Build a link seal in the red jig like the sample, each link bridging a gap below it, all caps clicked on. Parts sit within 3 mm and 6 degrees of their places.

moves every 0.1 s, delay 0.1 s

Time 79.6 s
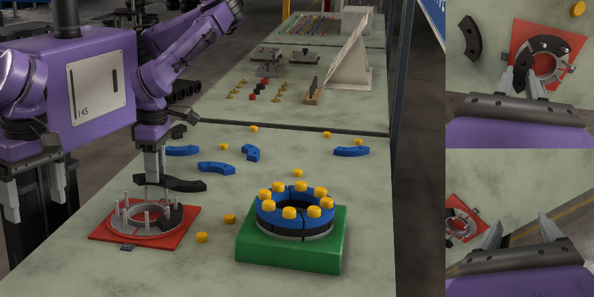C521 R425602454500600500439500421076e346576463 L463624535500600499477500403029e501541604

hold
hold
hold
L501501500500501500500
L501503500501501500500
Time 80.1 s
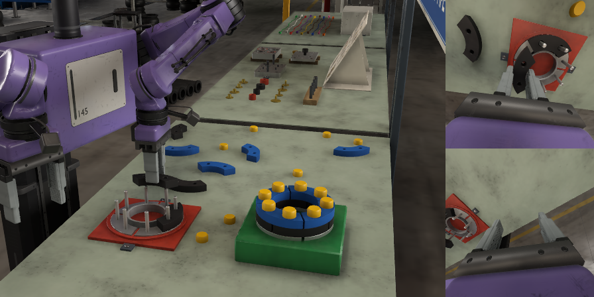C521 R425602454500600500439500421076e346576463 L463624534500600499477500403029e501541604

L501505499
L500506500
L500507500
L500507500
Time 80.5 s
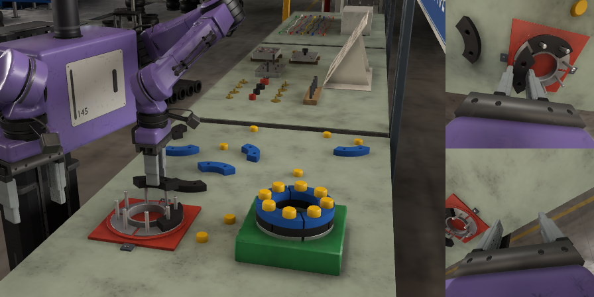C521 R425602454500600500439500421076e346576463 L464626534500600500476500403029e501542603

L500507500
L500507500
L500508500
L500507501
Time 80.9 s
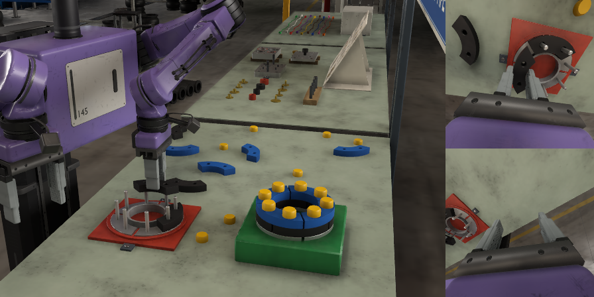C521 R425602454500600500439500421076e346576463 L464629534500600500476500403029e501543603

L500507501
L500507501
L500507500
L500507500
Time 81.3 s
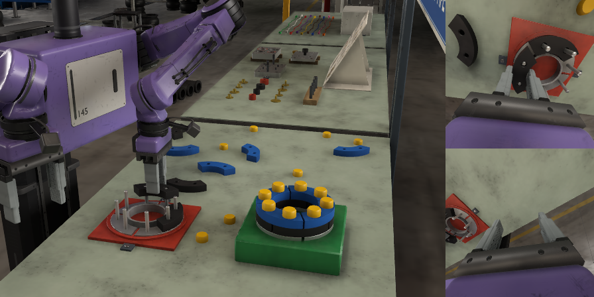C521 R425602454500600500439500421076e346576463 L464631534500600500476500403032e501544602

L500507500
L500507500
L500507500
L500507500
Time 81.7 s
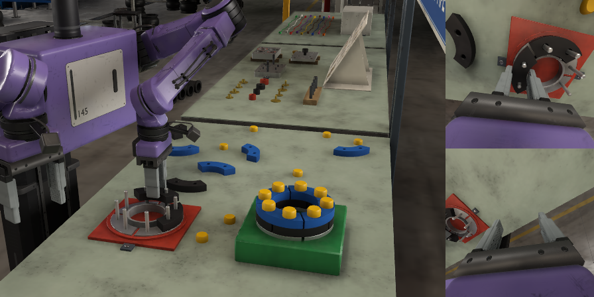C521 R425602454500600500439500421076e346576463 L464633534500600500476500403033e501545601

L500507500
L500507500
L500507500
L500509500
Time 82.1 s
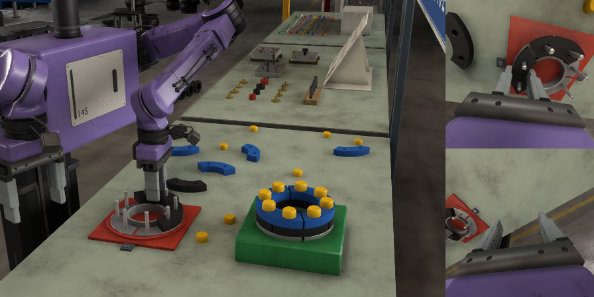C521 R425602454500600500439500421076e346576463 L464635534500600500476500403033e501546601

L500508500
hold
hold
L500500500
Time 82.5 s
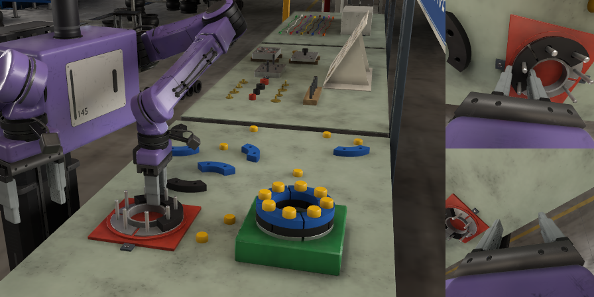C521 R425602454500600500439500421076e346576463 L464637534500600500476500403033e502547600

hold
hold
L500500500500501500510
hold
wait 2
